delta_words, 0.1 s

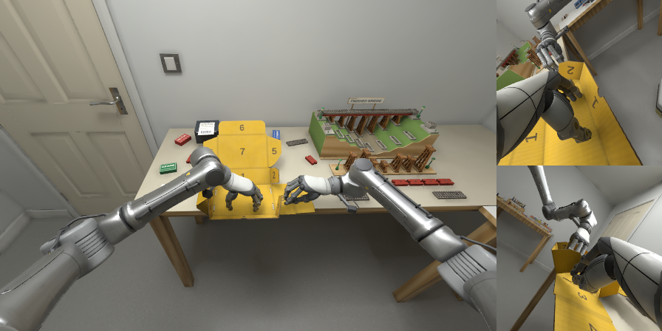R 145 587 476, -67 74 3, -74 -67 4, 0, tips 18 45 132, 26 55 136, 6 53 134, -11 55 131. L -19 597 453, -1 100 -1, -99 -1 -10, 71, tips 11 -7 134, 25 -93 136, 6 -94 136, -11 -94 131. Base. Camera 1481, 0 66 75, 100 0 0

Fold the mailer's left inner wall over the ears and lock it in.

R right 0 tipaway 0t501502500i499498499m500501500r500500500 L left 24 down 2 away 22 tipaway 2 close 4t501498500i500501500m500502500r500502500 B500500500
